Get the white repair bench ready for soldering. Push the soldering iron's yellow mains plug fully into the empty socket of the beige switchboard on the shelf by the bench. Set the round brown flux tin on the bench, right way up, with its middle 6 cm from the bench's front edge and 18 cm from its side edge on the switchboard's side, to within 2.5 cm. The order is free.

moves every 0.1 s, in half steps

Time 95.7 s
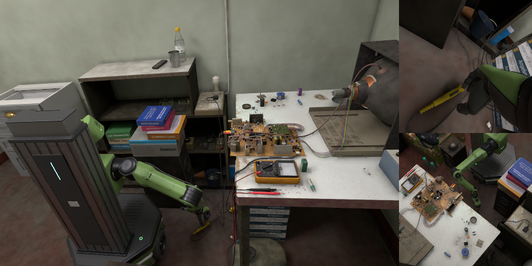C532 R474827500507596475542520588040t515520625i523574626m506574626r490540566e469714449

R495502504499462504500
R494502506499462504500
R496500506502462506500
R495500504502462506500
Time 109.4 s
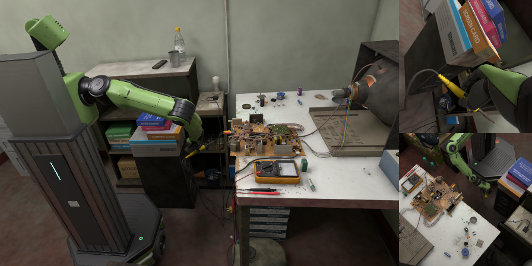C532 R476708534526594523445495583014t516532625i524561625m507561626r490543555e473607458

R515450566503498497500
R517448566501498496500
R517446564501498496500
R516444562499496496500
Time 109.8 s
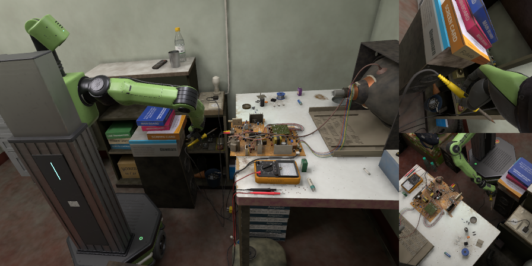C532 R479698546528593524444496583014t516532625i524561625m507561626r490543555e477599469

R518444561
R520442561497498497500
R523442558497498497500
R525442557497496497500
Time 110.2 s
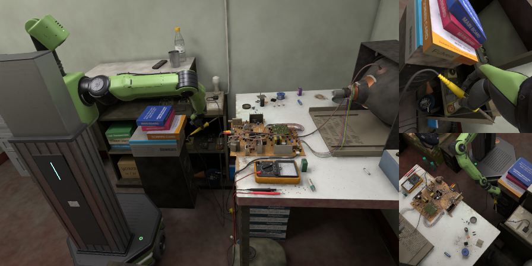C532 R485685560529593522442499581014t516532625i524561625m507561626r490543555e479587482

R527442556497498497500
R531440555495498497500
R534440552495500497500
R535440548495500497500
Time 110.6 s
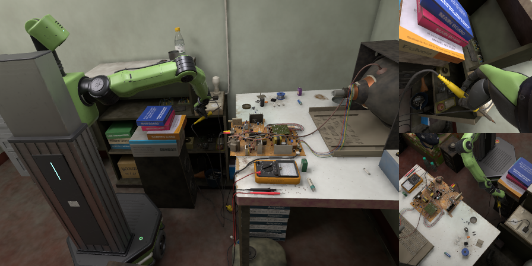C532 R491674570531593519441503581014t516532625i524561625m507561626r490543555e477576494

R538438544495502497500
R541438541
R544438538497502499500
R547438533497504497500
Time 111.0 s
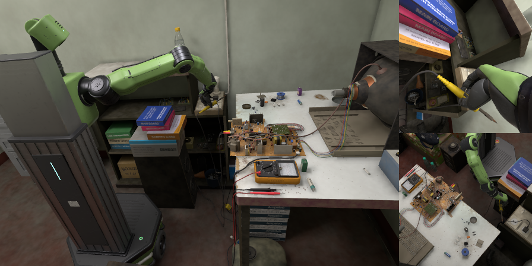C532 R501659580532593516442506581014t516532625i524561625m507561626r490543555e475569503

R550436530497506497500
R550434526499506498500
R551436519499506498500
R552436517501508496500
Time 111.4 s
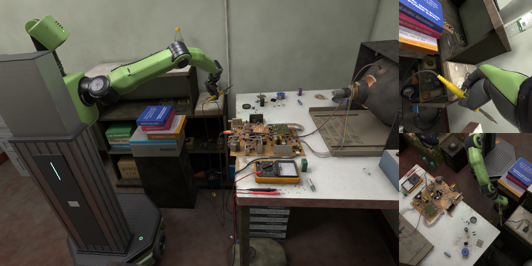C532 R511646584534593514446508584014t516532625i524561625m507561626r490543555e472565508

R552434512503508495500
R552434506503510495500
R554436503504512494500
R555438501506514494500
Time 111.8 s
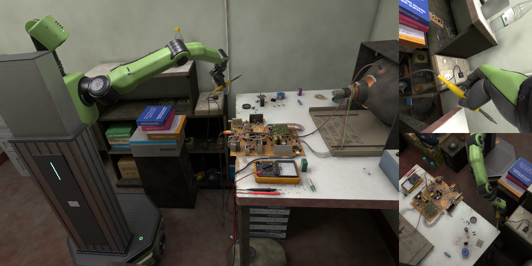C532 R523632586538591514453507588014t516532625i524562625m507561626r490543555e471563510

R556438498508514491500
R558438496508516491500
R559442495511518490500
R561444495513520487500
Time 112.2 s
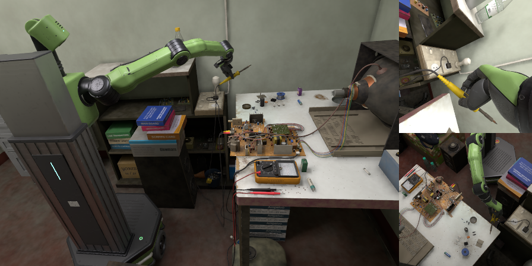C532 R536620585546587515464503593014t516532625i524561625m507561626r490543555e470563511

R561446493515520487500
R559448493516522484500
R553454495515520487500e501498496
R543460496513518489500
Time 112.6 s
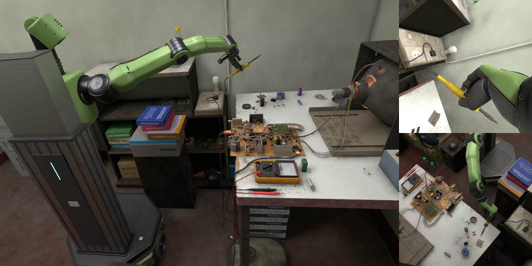C532 R548610583557581516478496597014t516532625i524561625m507561626r490543555e471562509

R533472498510514491500
R523476499508510493500
R510488497
R503494497501502497500
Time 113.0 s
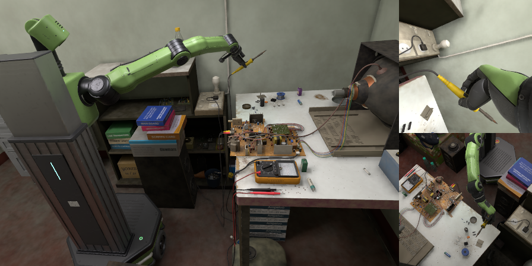C532 R552606583561578517484492598014t516532625i524561625m507561626r490543555e471563509

R500498500
hold
R498500501500500500500
hold
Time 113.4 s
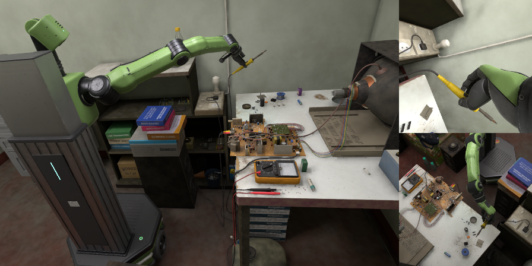C532 R552606583561577517484492598014t516532625i524561625m507561626r490543555e471563509

hold
Rt500522492m499490496
hold
hold
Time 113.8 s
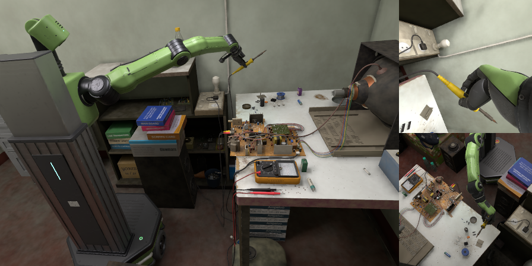C532 R552606583561577517484492598014t516532625i524561625m506561626r490543555e471563509

hold
hold
hold
hold
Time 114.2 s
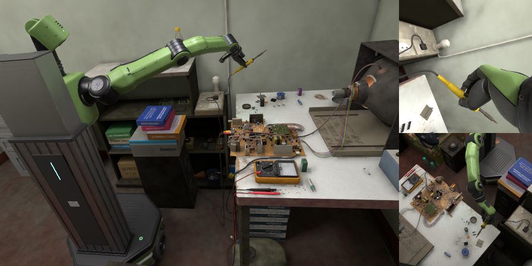C532 R552606583561577517484492598014t516532625i524561625m506561626r490543555e471563509

R498500501
R498508501e500510500
R497520499e500524500
R499534498e500536500
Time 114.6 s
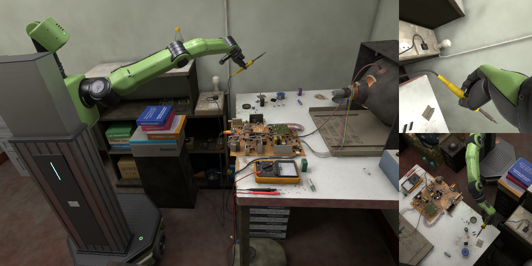C532 R552608583561578517483492598014t516532625i524561625m506561626r490543555e471565509

R500544500e500542500
R498554501e501546497
R498550501e502546499
R500544500e500544500
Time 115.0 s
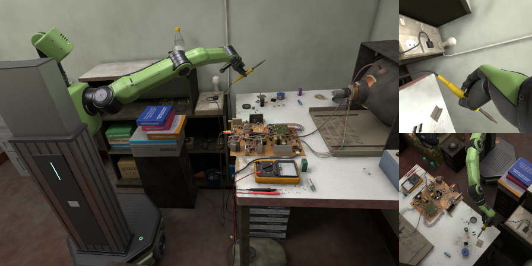C532 R552620583561577517484492598014t516532625i524561625m506561626r490543555e471574509

R500540500e500544500
R500542500e500544500
R500542500e500544500
R500540500e500544500
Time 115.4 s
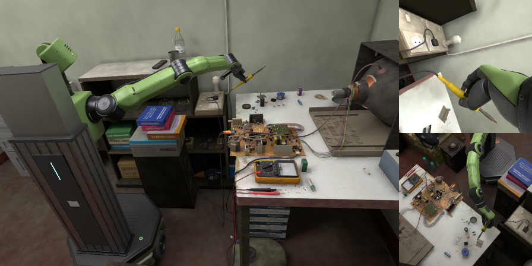C532 R552629583561577517484492598014t516532625i524561625m506561626r490543555e471584509

R498542501e500544500
R498542501e500544500
R500542500e500544500
R500542500e500544500
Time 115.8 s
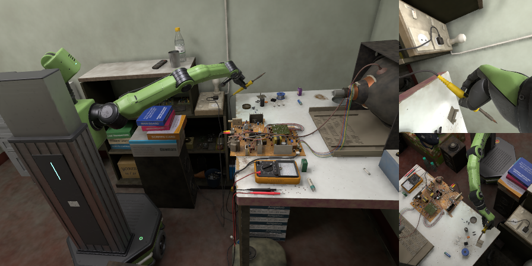C532 R552637583561577517484492598014t516532625i524561625m506561626r490543555e471593509

R500542500e500544500
R498540501e500544500
R500532500e499542503
R500520500e499532503
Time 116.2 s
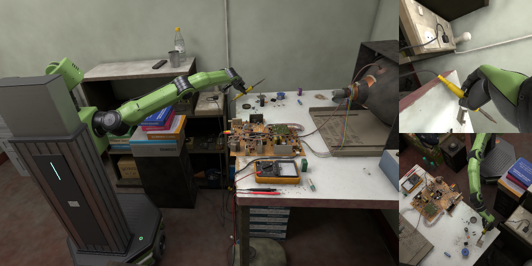C532 R552646583561577517484492598014t516532625i524561625m506561626r490543555e471602509

R498508501
hold
hold
R499502498
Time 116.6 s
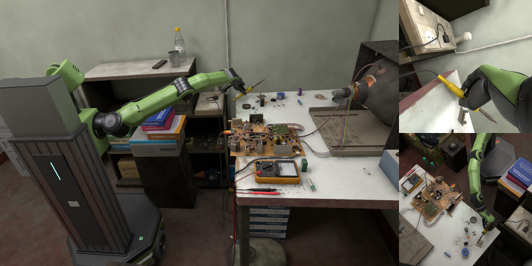C532 R552647583561577517484492598014t516532625i524561625m506561626r490543555e471604509

hold
hold
hold
hold
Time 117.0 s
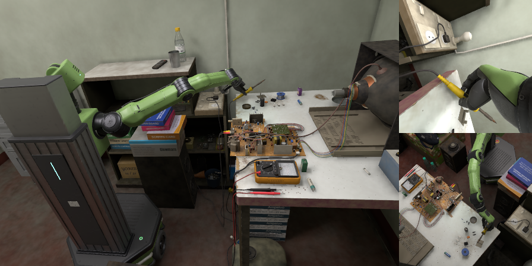C532 R552647583561578517484492598014t516532625i524561625m506561626r490543555e471604509

hold
hold
hold
hold
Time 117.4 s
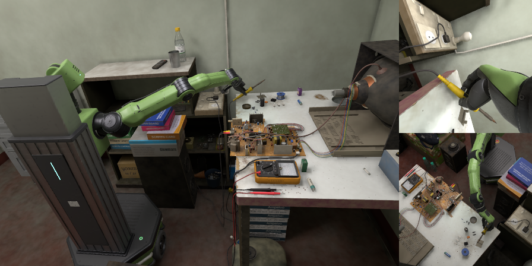C532 R552647583561578517484492598014t516532625i524561625m506561626r490543555e471604509

hold
R498502501490502503500t501521493m500491497
R495508504483502506500t501519493m500492497
R496510506486502502500t500518494i498490497
R501510502494502500500
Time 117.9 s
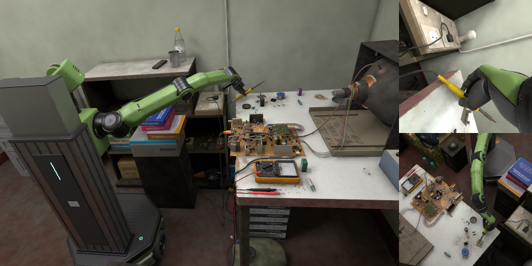C532 R552649583559580510485499599014t516532625i524561625m507561626r490543555e469606515

R504508499499500498500t500517494m499493497
R502510499501500496500i499491497
R503510501
R504510499501500496500t501517495m500493498
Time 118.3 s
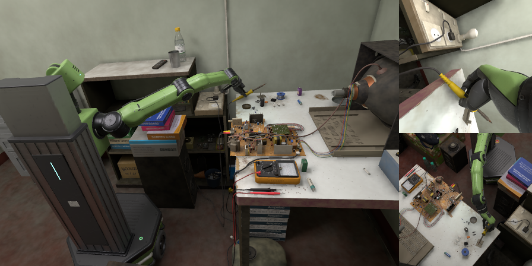C532 R552651583561579509485500599014t515532625i524561625m506562626r490543555e470607514

R502512499
R502512499
R500510500499500498500
R502510499
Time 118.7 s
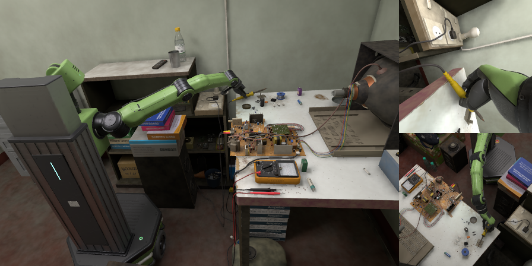C532 R553653583562578509485500599014t515532625i524561625m506562627r490543555e470607514

R502508499501500497500
R501508502
R501504502499500498500t502516495m499491496
R501506502
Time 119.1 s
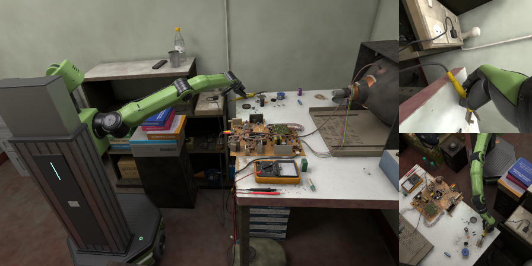C532 R553654583563577510485500599014t515532625i524560625m506562627r490543555e470607513

hold
hold
R500504500
hold
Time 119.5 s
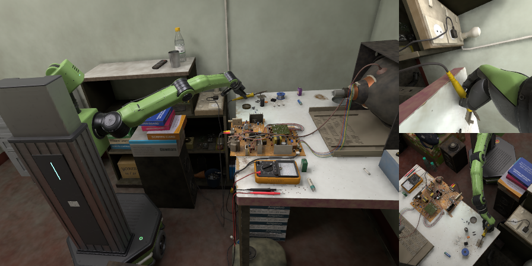C532 R553654583564577510485500599014t515532625i524560625m506561626r490543555e470607513

hold
hold
hold
hold
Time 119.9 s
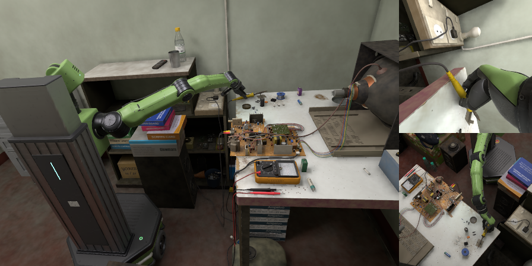C532 R553654583564577510485500599014t515532625i524560625m506561626r490543555e470607513

hold
hold
hold
hold
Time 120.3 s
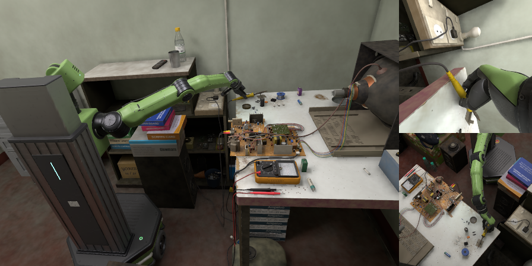C532 R553654583564577510485500599014t515532625i524560625m506561626r490543555e470607513

hold
hold
hold
R502508499t503515496i499494498m500493497
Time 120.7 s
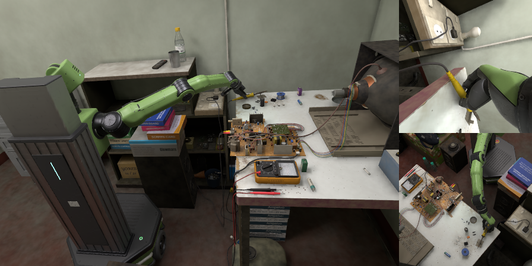C532 R553654583564577510485500599014t515532625i524560625m506561626r490543555e470607513

R501512497499500498500t503512497i499495499m500494498
Rt502511497i499496499m500495498
Rt502510497i499497499m500496498r500500501
Rt501509497i500498499
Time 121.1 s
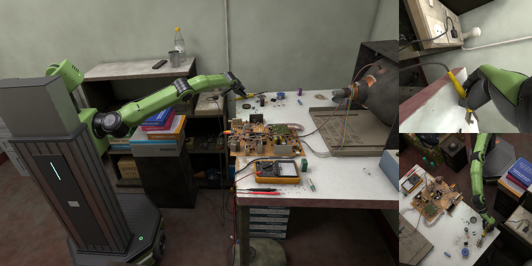C532 R553654583564576510485500599014t516531625i523560625m506561626r490543555e470607513

Rt501509498r500500502
R502510499t501508498m500497499r500499502
Ri500498500r500499502
Rr500499502
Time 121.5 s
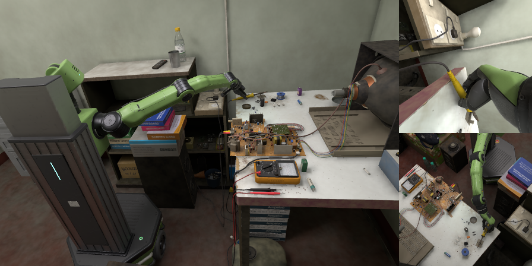C532 R553654583564576510485500599015t516531625i523560624m506561626r490542558e470607513

Rt500508498i500499500
hold
Rr500500501
Rt500504499m500498499
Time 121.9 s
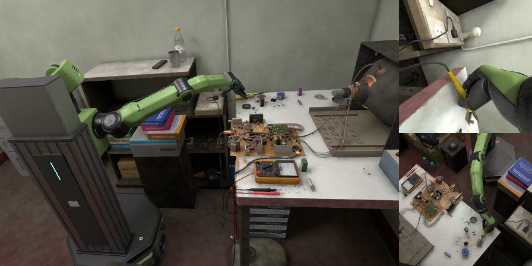C532 R553654583564576510485500599015t516531625i523561624m506561626r490542559e470607513

Rt501500500i500500501m500499500r500500499
Rt500499500i500502500m500502500r500500499
Rt500498500i500503500m500503500
Rt500497500i500505500m500505500
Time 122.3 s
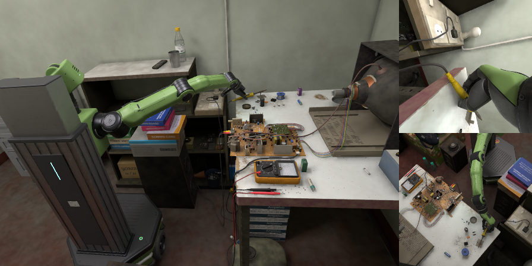C532 R553654583564576510485500599018t516529625i522560624m506563626r490542559e470607513

Rt500493499i501511501m500509499r500500502
R502508499t499494499i501514502m500507499r500499504
Rt499497499i502516502r500499505
Ri502516502m500501500r500499505
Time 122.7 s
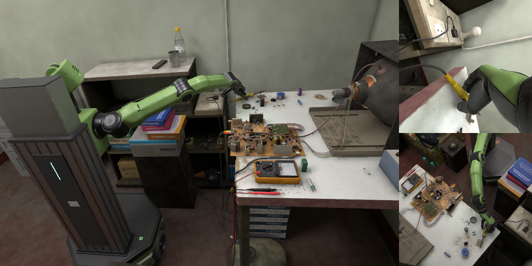C532 R553654582564576510485500599032t516522624i522567624m506571625r490541562e470607513

R500508500i503514502
Ri503513502
hold
hold
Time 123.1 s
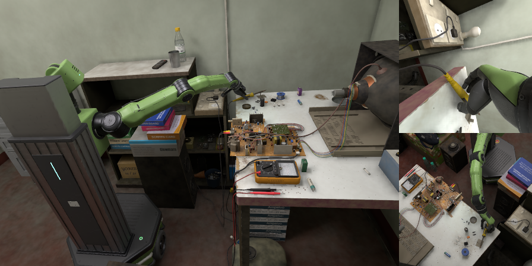C532 R553654582564576510485499599035t515523624i523574625m506571625r490540566e471607512

Rt500501500
Ri503508501
hold
R499512503
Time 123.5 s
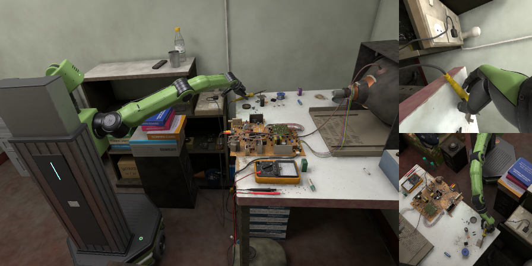C532 R553654582564576510485499599034t515523624i523575625m506571625r490540566e471607512

Ri504507501
hold
R499512503i504506501
hold
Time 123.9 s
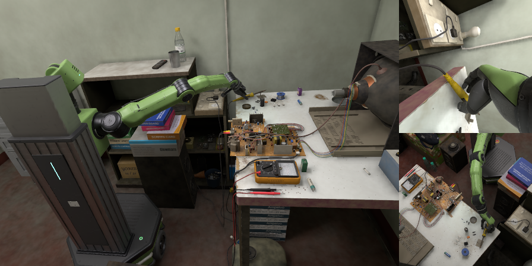C532 R554654582565576510485499599034t515523624i524575625m506571625r490540566e471607512

hold
R504504501497502499500i503506502
R510496499
R511496496i502505501
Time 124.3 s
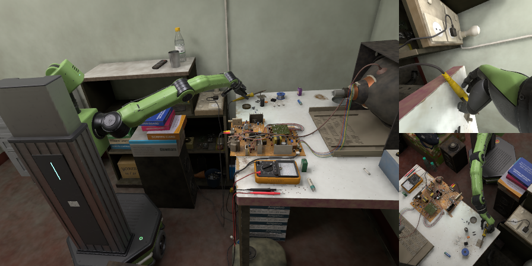C532 R554653582565575509486499599036t515523624i526578627m506571625r490540566e470607513

R508498491i500501500
R505500490i499499499
R503500491i499497499
R502498493i498495499
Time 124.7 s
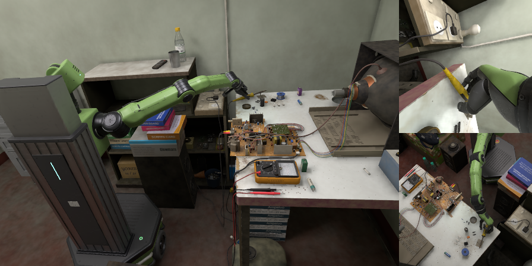C532 R556653581565576509486500599036t515523624i526578626m506571625r490540566e471608512

R502498493500500500500i498494499e501502497
Ri499494499
hold
Ri500498500
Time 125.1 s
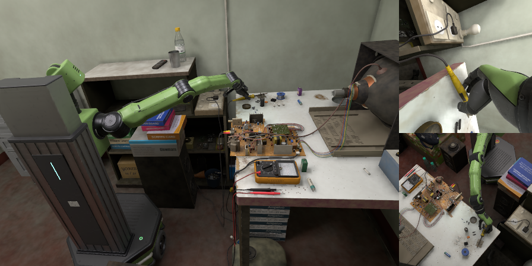C532 R556653580565576509486500599033t515523624i524571625m506571625r490540566e471608512

R497498499
hold
hold
hold
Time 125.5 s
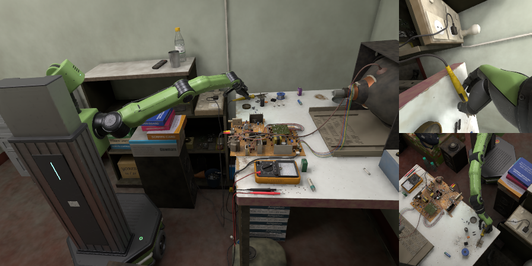C532 R556653580565576509486500599032t515523624i524571625m506571625r490540566e471608512

R500498500500500500500
hold
R498500501
hold
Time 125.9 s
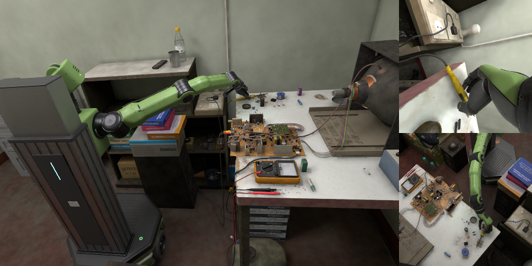C532 R556653580565576509486500599032t515523624i524571625m506571625r490540566e471608512

hold
hold
hold
hold
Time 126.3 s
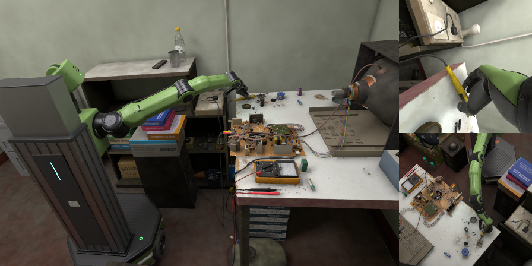C532 R556653580565576509486500599032t515523624i524571625m506571625r490540566e471608512

R501478502
R499456504
R485438511502498506500
R467438515505496515500
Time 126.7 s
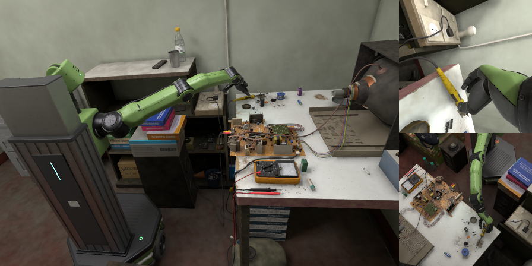C532 R556647580564576509486500599032t515523624i524570625m506571625r490540566e470606514

R447456517506492525500
R432478518506488532500
R423492517507486534500
R419494516505486534500
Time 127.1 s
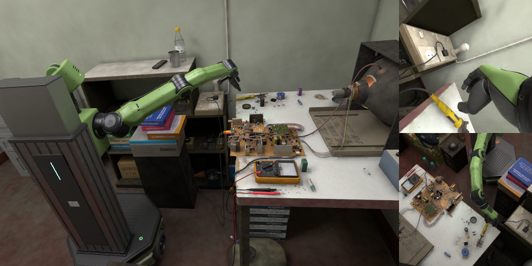C532 R541640585545587518479491597032t515523624i524570625m506571625r490540566e469601512

R412494514506486536500
R408494513504486537500
R404498510501484535500
R400506510499484534500
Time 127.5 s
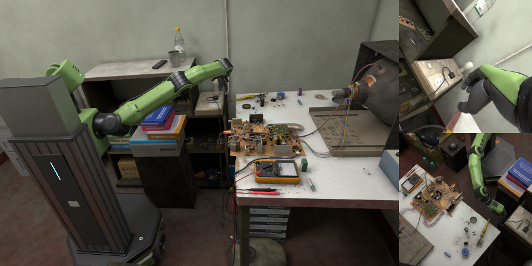C532 R522639589520595524472482594032t515523624i524570625m506571625r490540566e469596507

R401524505497486535500
R405544498495488535500
R415564490494492533500
R422574488494494532500
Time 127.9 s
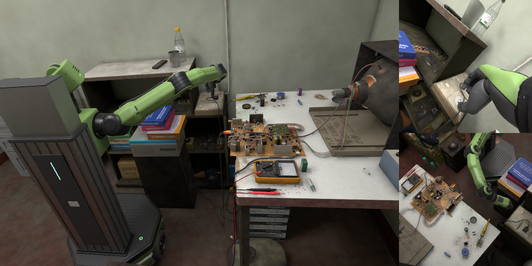C532 R501647589494597522469478592032t515523624i524570625m506571625r490540566e470595502

R428582486493498530500
R430584485492500528500
R434586484494504525500
R439590480494508525500
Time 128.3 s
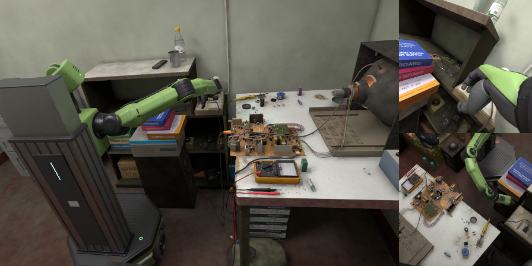C532 R487663587477596517473477593032t515523624i524570625m506571625r490540566e474602497

R447594480493512523500
R455598477492518521500
R463600476493524517500
R468600475494530515500
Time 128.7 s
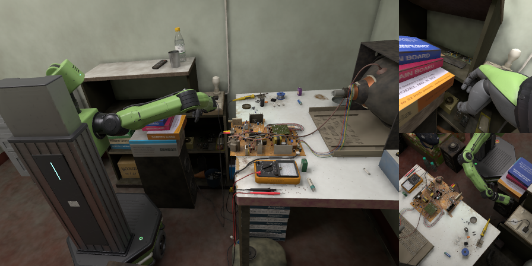C532 R476683582463591516487478597032t515523624i524570625m506571625r490540566e477613491

R480592477496534512500
R489578478496534512500
R498566482497536509500
R507558483499536509500
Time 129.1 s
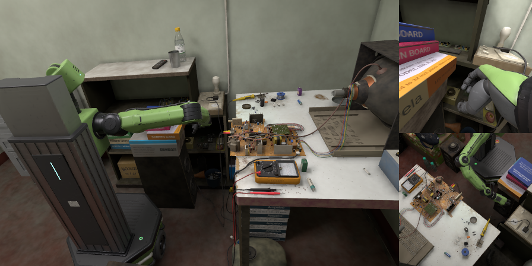C532 R472703577459588524517482597032t515523624i524570625m506571625r490540566e479624484

R515552480501536508500
R520550479503536510500
R524546477504536511500
R526548477502536512500
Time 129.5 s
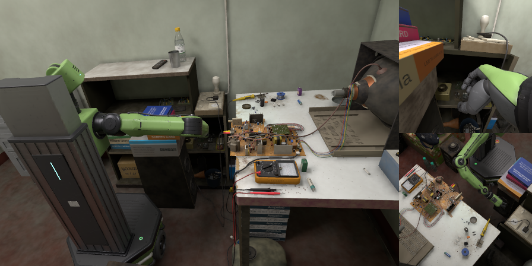C532 R476713573460584536543482589032t515523624i524570625m506571625r490540566e478637475

R530548475502534512500
R532548475504534513500
R536548476504536513500
R536548476502536514500
